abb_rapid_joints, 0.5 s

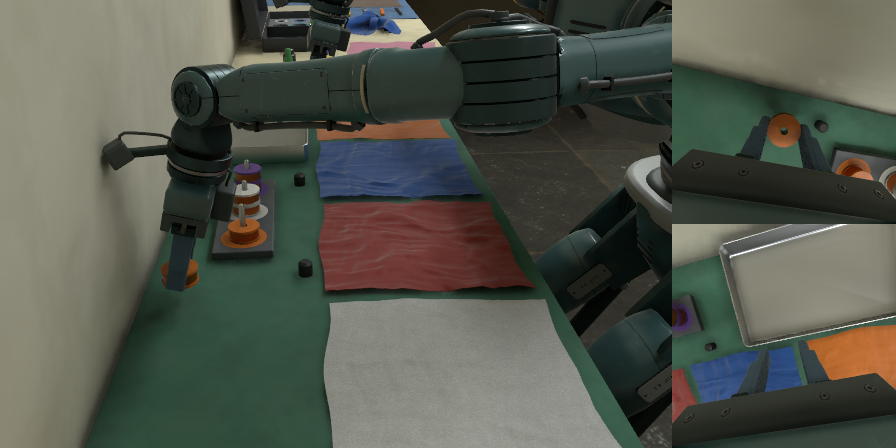R joints 90 62 -84 111 -99 86 -131, 477 -280 113, 25 0 -97, 1 -100 0, 40. L joints 95 33 -105 67 -90 68 -144, 633 238 48, 25 1 -97, 1 -100 0, 40. Torso joints 266. Base. Camera 476 939 449, -3 -89 -45, -100 4 -1
T_ROB_R: MoveAbsJ [90.0,61.9,-83.9,110.9,-98.8,85.8,-131.4], vmax, fine, tool0;
T_ROB_R: g_MoveTo 40.0;
T_ROB_L: MoveAbsJ [94.7,32.8,-105.3,66.9,-90.1,67.9,-144.3], vmax, fine, tool0;
T_ROB_L: g_MoveTo 40.1;
Set_torso [266.2];
Set_base [0.0,0.0,0.0];

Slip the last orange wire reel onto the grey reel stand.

T_ROB_L: MoveAbsJ [100.3,31.5,-103.4,72.8,-89.2,74.1,-138.1], vmax, fine, tool0;
T_ROB_L: g_MoveTo 30.3;
Set_base [-0.2,0.1,0.0];
